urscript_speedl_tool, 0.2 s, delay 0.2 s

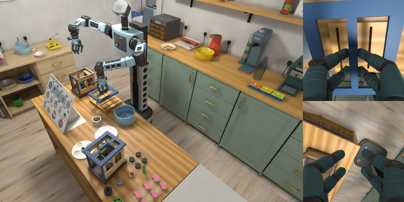R -673 817 1715, -1 100 1, 37 -1 93, 28, tips 18 -22 131, 19 22 131, -19 22 131, -19 -22 131. L -362 940 1258, 0 100 0, -72 0 70, 9, tips 19 12 131, 19 -14 132, -19 -12 132, -19 14 131. Base. Camera 1100, 2 63 77, 100 -4 0

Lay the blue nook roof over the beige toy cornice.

speedl(in_tool([0.004, 0.002, 0.001, 0.00, 0.00, 0.00]), a=5) # right
rq_move(191) # right
set_thumb([0.000, 0.000, 0.000]) # right
set_index([0.000, 0.000, 0.000]) # right
set_middle([0.000, 0.000, 0.000]) # right
set_ring([0.000, 0.000, 0.000]) # right
speedl(in_tool([0.000, 0.004, -0.001, 0.00, 0.00, 0.00]), a=5) # left
rq_move(255) # left
set_thumb([0.000, 0.000, 0.000]) # left
set_index([0.000, 0.000, 0.000]) # left
set_middle([0.000, 0.000, 0.000]) # left
set_ring([0.000, 0.000, 0.000]) # left
set_base([0.000, -0.002, 0.00])
